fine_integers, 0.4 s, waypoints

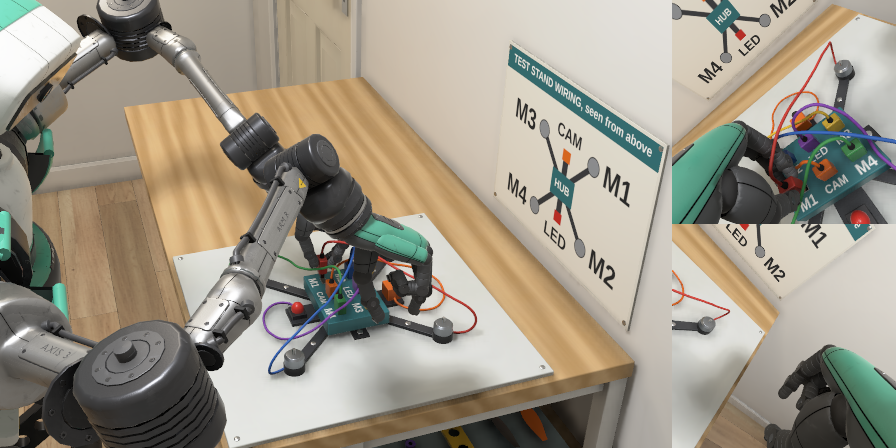R 527 -221 166, 0 -18 -98, 100 0 0, 17, tips 15 25 124, 15 70 126, 6 43 74, -10 40 66, -21 39 59. L 517 46 70, -5 0 -100, -100 2 5, 8, tips 15 -36 124, 23 -58 125, 6 -58 126, -10 -42 56, -22 -42 51. Base. Camera 211 -981 779, 26 82 -52, 95 -31 0
52749,-22092,16611,21194,21268,-1915,1657,1458,2484,12385,1528,6967,12582,649,4315,7430,-986,4021,6630,-2113,3930,5924,51672,4637,7025,21732,-22232,-513,763,1515,-3559,12406,2324,-5823,12523,649,-5822,12571,-978,-4209,5599,-2181,-4177,5096,0,0,0

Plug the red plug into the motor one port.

52790,-22102,16703,21148,21253,-1905,1617,1473,2448,12387,1440,6953,12575,631,4325,7387,-990,4031,6597,-2128,3936,5912,51637,4611,6505,22151,-22076,69,0,1705,-5381,11754,2167,-4916,12208,589,-4818,12118,-997,-4211,5596,-2102,-4096,5144,-3,-3,-2
